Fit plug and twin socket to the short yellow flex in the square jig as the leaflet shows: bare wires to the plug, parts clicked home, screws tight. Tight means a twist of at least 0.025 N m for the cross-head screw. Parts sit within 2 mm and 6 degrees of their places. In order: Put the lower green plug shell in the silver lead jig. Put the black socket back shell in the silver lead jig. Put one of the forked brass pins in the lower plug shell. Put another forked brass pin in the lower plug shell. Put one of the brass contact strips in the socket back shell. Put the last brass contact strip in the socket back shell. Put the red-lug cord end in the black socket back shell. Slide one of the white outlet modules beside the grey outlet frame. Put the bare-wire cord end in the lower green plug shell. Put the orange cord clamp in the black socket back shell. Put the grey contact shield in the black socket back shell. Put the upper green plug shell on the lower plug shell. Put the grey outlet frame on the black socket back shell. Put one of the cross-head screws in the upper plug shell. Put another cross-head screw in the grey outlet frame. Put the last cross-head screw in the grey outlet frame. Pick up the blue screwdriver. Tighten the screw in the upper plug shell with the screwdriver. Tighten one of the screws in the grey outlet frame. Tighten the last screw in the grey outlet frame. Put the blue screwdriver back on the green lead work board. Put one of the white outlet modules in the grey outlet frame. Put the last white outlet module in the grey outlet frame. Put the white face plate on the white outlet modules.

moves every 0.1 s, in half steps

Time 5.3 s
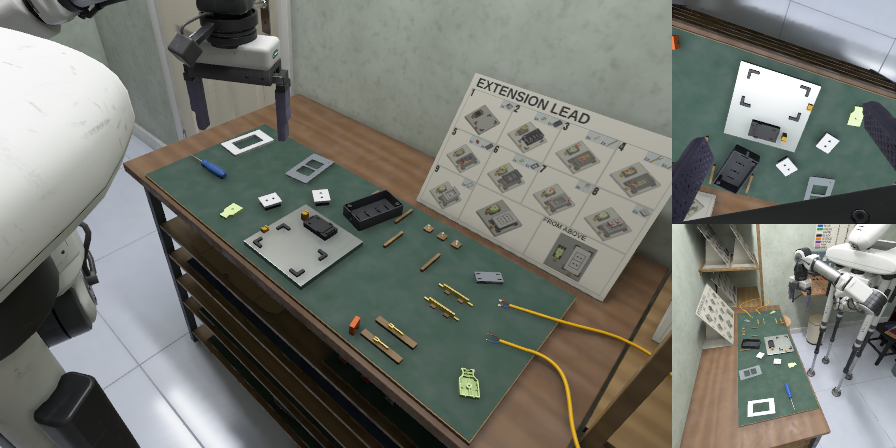C541 R468583395500600500402500521110e384554396

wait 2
R501500498498498499500
R501502496497494497500
R504504493497490497500
R505504489495488496500
R507504485492484493500
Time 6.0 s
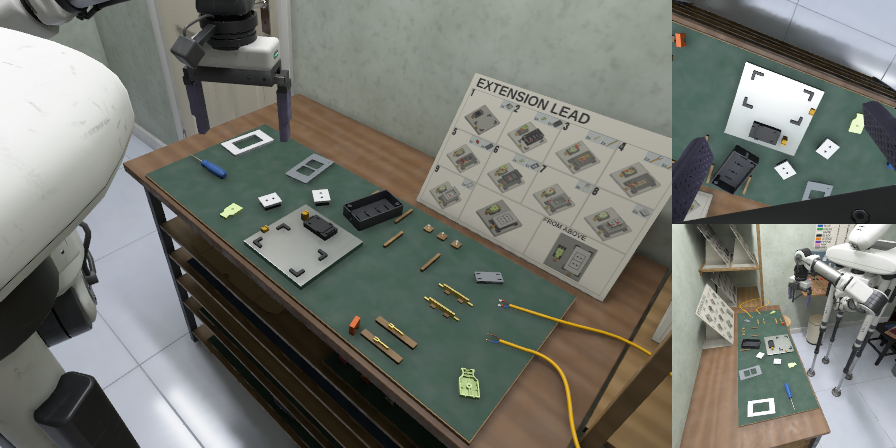C541 R469583393502600497401502515110e383554396

R507506483490480493500
R510506482488474492500
R511506478484470491500
R514504475482468490500
R514504473478464489500
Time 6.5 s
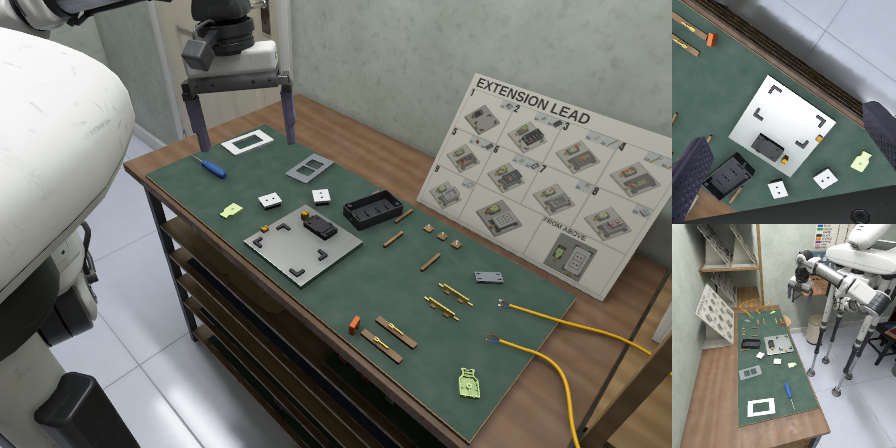C541 R471585388511599487401510490110e380556395

R516502469476460491500
R516500467473456492500
R519496466469452493500e480510492
R521494465465450491500e477516493
R521490465460446494500e476514491
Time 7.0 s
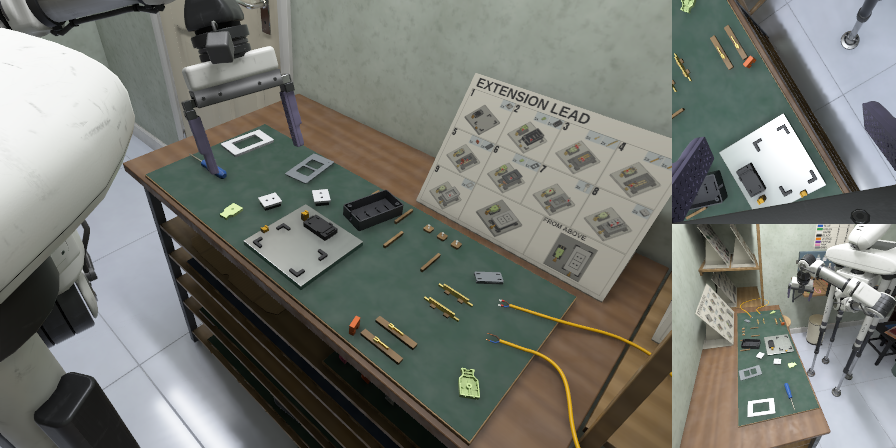C541 R476584380527592470414509450110e374558392

R522486463457444495500e474512488
R523482465452442498500e473512486
R525478466448440501500e473512486
R526472470443438501500e472514483
R525466474438436504500e470516482
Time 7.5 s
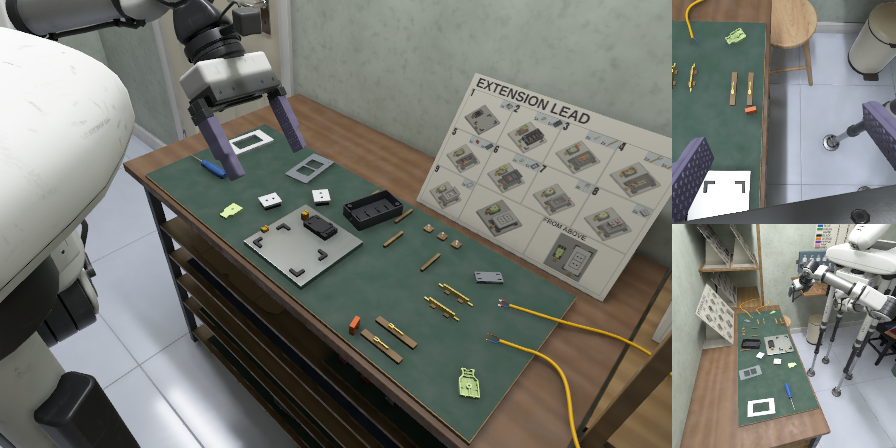C541 R482579371548575454452479415110e368560389

R523462478431436506500e468516480
R524458484426436509500e469514478
R524454491422438510500e469516478
R524446497416440508500e470516476
R529430502405440504500e470518476
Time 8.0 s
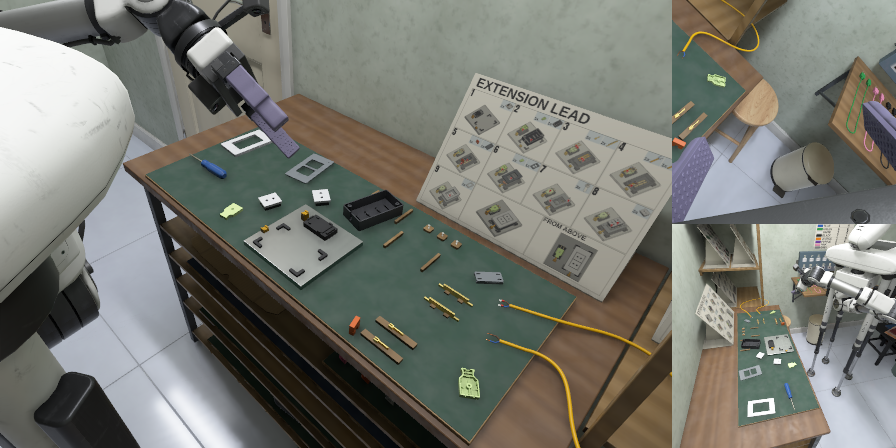C541 R488568367572545447501423436110e360563383

R534406510395442495500e472518477
R536386519401450480500e477520485
R532378533417456471500e485518493
R525384547431458466500e492518500
R517404560438458469500e495516503
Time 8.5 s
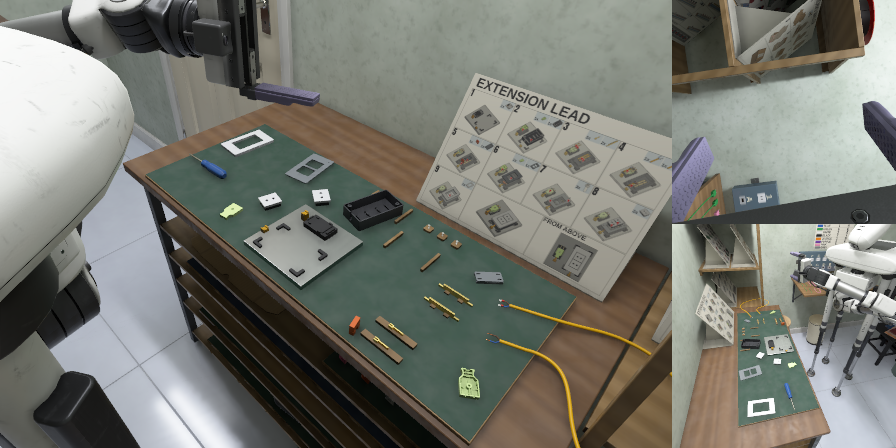C541 R497540373594494467498401513110e355567379

R509430572440456478500e496518505
R501460580439454488500e498518506
R496488580441454495500e500518508
R494518574450456506500e503516511
R495538557463460518500e507514517
